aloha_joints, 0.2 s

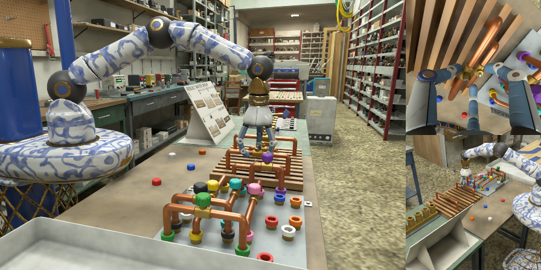R joints -28 56 -31 67 29 65 86, 637 126 71, 0 2 -100, 0 -100 -2, 49, tips 0 -33 146, 28 16 146, -28 16 146. Torso joints 592. Base. Camera 738 -719 338, -30 92 -24, 95 31 -1
[-0.490, 0.970, -0.541, 1.165, 0.510, 1.132, 1.504, 0.34, 0.000, -0.033, 0.146, 0.028, 0.016, 0.146, -0.028, 0.016, 0.146, 0.592, 0.000, 0.000, 0.000]

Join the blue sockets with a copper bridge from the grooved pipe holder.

[-0.489, 0.970, -0.540, 1.173, 0.512, 1.122, 1.500, 0.34, 0.000, -0.033, 0.146, 0.028, 0.016, 0.146, -0.028, 0.016, 0.146, 0.592, 0.000, 0.000, 0.000]
